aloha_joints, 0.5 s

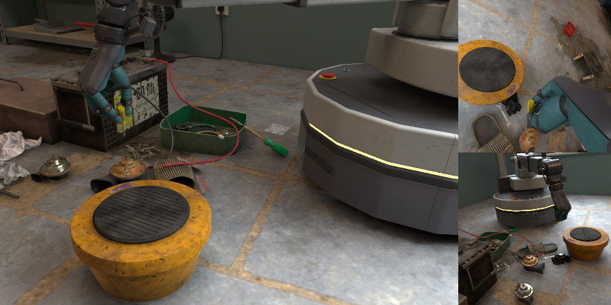R joints 5 87 206 5 -73 -27, 754 -38 252, -35 -16 -92, 87 32 -38, 7, tips 14 37 122, 23 60 122, 6 58 123, -8 29 64, -17 31 57. Torso joints 16. Camera 793 685 517, -31 -84 -45, -94 34 3
[0.082, 1.518, 0.206, 0.092, -1.278, -0.467, 0.07, 0.014, 0.037, 0.122, 0.023, 0.060, 0.122, 0.006, 0.058, 0.123, -0.008, 0.029, 0.064, -0.017, 0.031, 0.057, 0.016]

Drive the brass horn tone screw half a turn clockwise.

[0.329, 1.455, 0.253, 0.498, -1.364, -0.719, 0.00, 0.016, 0.055, 0.114, 0.022, 0.050, 0.119, 0.006, 0.050, 0.119, -0.008, 0.029, 0.063, -0.016, 0.031, 0.058, 0.016]
